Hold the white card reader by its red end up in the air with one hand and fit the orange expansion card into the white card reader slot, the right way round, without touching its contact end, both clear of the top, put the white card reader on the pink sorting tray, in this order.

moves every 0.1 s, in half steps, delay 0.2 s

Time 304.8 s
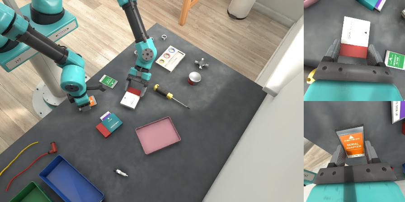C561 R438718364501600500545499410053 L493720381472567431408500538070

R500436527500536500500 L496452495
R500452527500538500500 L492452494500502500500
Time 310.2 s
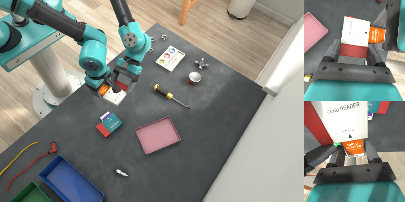C561 R461692367500600498451499413061 L480690369463567436413500549070

R495500504
R488502508
R481502512
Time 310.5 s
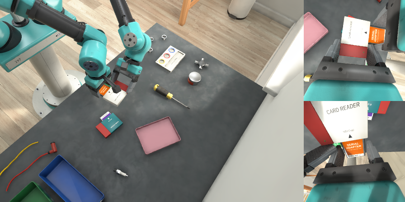C561 R461692367500600498451499413061 L480690369463567436413500549070

R471504515
R465506520
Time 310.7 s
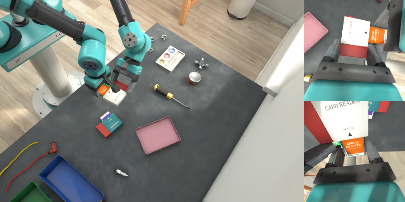C561 R460692368500600498451499413061 L480690369463567436413500549070

R463506522
R469506519
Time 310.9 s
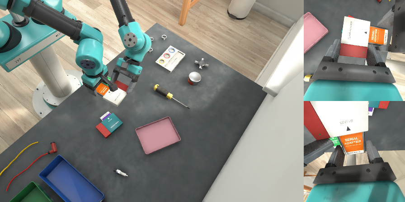C561 R457692369500600498451498413061 L480690369463567436413500549070

R477502513
R484502509
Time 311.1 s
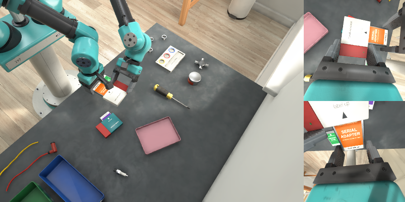C561 R453693372500600498451498413061 L480690369463567436413500549070

hold
hold
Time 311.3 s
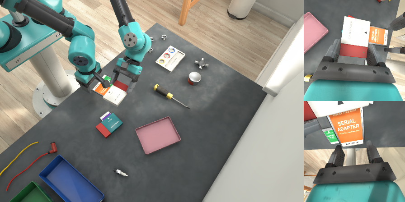C561 R450693373500600498451498413061 L480690369463567436413500549070

hold
R502500499502500499469
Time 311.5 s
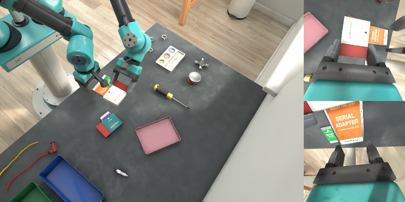C561 R449694374500600498451498413061 L480690369463567436413500549070

R503500497 L500498500498500501500
R505500496
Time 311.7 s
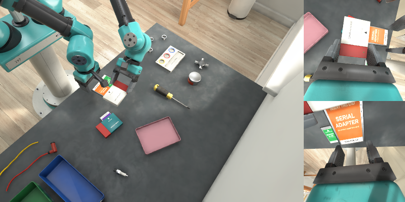C561 R449693374500600498451499413061 L480690369463567436413500549070

R507500496
R512500492
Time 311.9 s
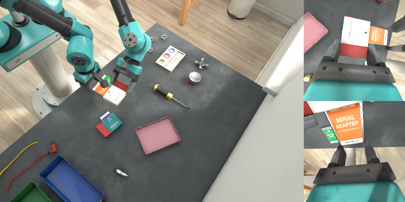C561 R450693373501600499451499413047 L480690369463567435413500549070

R518500490
R522500489
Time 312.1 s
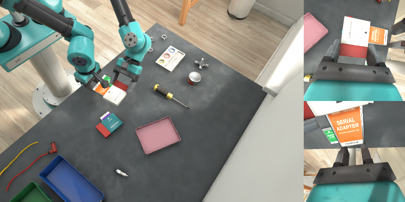C561 R450693373501600499451499413030 L480690369463567435413500549070

R523500487
R521502487
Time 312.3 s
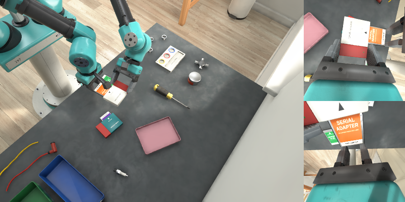C561 R453693372501600499451499413030 L480690369464567435413500549070

R521502487
R518500490 L498500501500502500500
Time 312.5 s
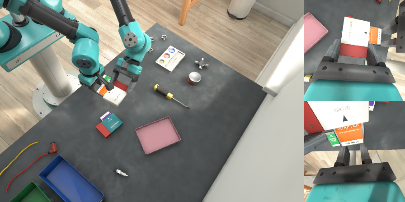C561 R455693370501600499451499413030 L480690369463567435413500549070

R513500491 L494500502501504502500
R512498492499502498500 L491500505500506503500
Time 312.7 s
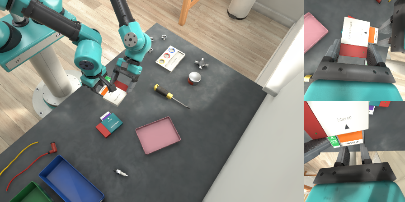C561 R457694369501600499451499413030 L480690369463567435413500549070

R512500492 L487500506501508504500
R512498492 L485500508503510503500
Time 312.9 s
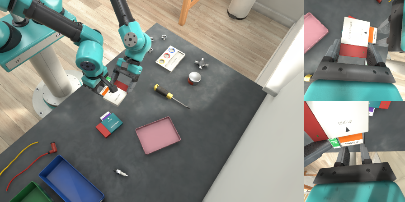C561 R458694369500600499451499413030 L481690369464567435413500549070

R513500491499502496500 L483500507504512505500
L481502509502512506500
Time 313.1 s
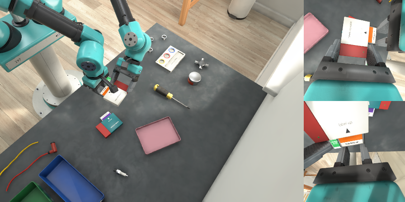C561 R458694368500600499451499413030 L481690369464567435413501549070

R512498492
hold
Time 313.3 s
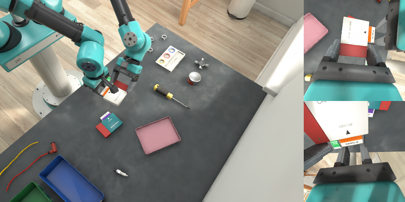C561 R459694368501600499451500413030 L480690369463567436413501550071

hold
hold
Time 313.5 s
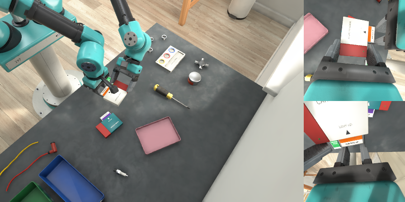C561 R459694368500600499451500413030 L480690369463567435413501550071

R507498496 L486502502502508506500
R504498499499502498500 L490502501501506504500
R500498503 L496502498501502502500
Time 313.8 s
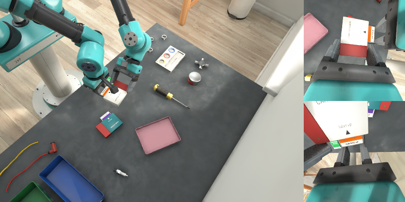C561 R459694368500600499451500413030 L480690369463567435413501550070

R492498507 L503502495501498502500
R475498514 L514500485500496500500
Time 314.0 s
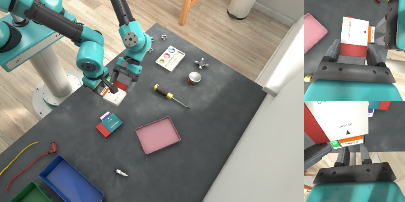C561 R458694368500600499451499413030 L480690369463567436414500551070

R455498521 L527500479500492500500
R430494527 L540502467500486500500
